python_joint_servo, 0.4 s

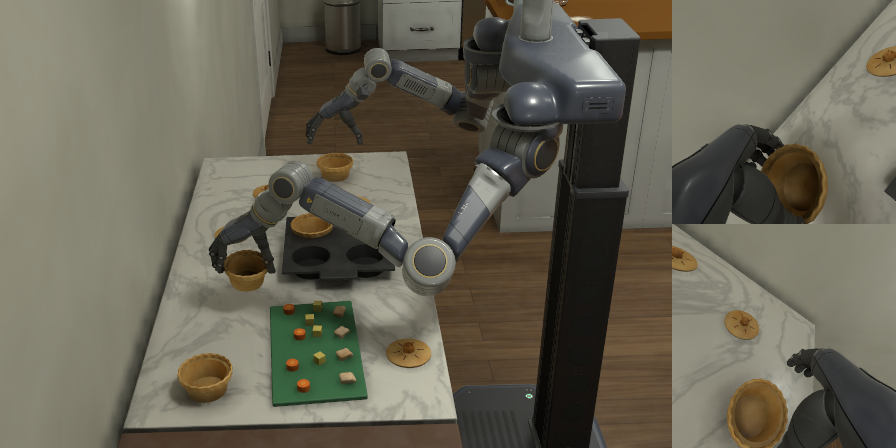R joints 85 51 -68 109 46 -83 13, 452 -390 103, 0 0 -100, 99 -13 0, 96, tips 15 -19 119, 21 113 120, 4 114 122, -13 114 118, -28 111 97. L joints 37 61 -57 77 46 -73 9, 631 209 103, 1 0 -100, -97 26 -1, 88, tips 15 8 124, 21 -95 125, 4 -95 125, -13 -89 122, -26 -87 110. Torso joints 591. Base. Camera 408 1669 1021, 2 -87 -49, -100 -1 -3
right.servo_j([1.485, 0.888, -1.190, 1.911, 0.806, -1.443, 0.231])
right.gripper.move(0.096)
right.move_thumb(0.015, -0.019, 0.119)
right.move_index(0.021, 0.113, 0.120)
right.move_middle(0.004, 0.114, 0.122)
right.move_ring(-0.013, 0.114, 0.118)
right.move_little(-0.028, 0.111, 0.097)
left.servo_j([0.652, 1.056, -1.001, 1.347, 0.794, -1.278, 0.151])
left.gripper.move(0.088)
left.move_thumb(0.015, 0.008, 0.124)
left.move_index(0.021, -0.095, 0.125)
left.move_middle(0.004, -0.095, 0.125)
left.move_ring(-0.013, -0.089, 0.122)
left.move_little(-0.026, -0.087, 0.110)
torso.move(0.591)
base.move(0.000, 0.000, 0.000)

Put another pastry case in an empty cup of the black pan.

right.servo_j([1.484, 0.890, -1.189, 1.911, 0.807, -1.444, 0.232])
right.move_middle(0.004, 0.114, 0.121)
right.move_little(-0.028, 0.112, 0.098)
left.servo_j([0.646, 0.981, -1.090, 1.651, 0.704, -1.405, 0.372])
left.gripper.move(0.072)
left.move_thumb(0.015, 0.001, 0.126)
left.move_index(0.020, -0.087, 0.126)
left.move_middle(0.004, -0.094, 0.125)
left.move_little(-0.027, -0.091, 0.108)
